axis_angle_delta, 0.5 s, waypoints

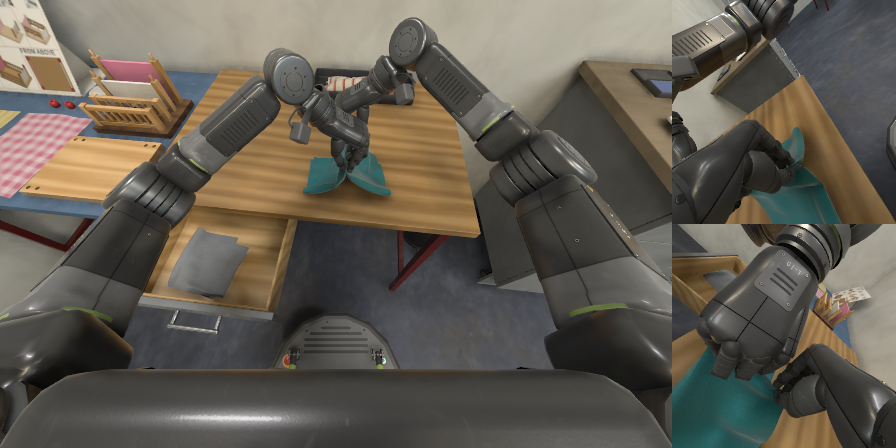R 594 -33 897, 2 2 -100, 5 100 2, 0, tips 15 37 124, 23 50 126, 4 49 126, -13 47 122, -28 49 110. L 494 -31 897, 2 -1 -100, -3 100 -1, 0, tips 14 -33 125, 22 -48 125, 4 -50 126, -13 -47 122, -28 -48 109. Base. Head 0 54. Camera 121 0 1289, 49 0 -87, 0 -100 0

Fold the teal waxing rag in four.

right position: 0.0 0.1 5.0; thumb: 0.1 1.5 -0.5; index: -0.2 -0.9 -0.3; middle: 0.1 -0.4 -0.2; ring: 0.0 0.1 0.0; little: 0.0 0.0 0.0
left position: 0.0 -0.1 5.0; gripper: 0.0; thumb: 0.2 -2.0 -0.7; index: -0.1 0.7 -0.3; middle: 0.0 0.4 -0.2; ring: 0.0 0.0 0.0; little: 0.0 -0.1 0.0
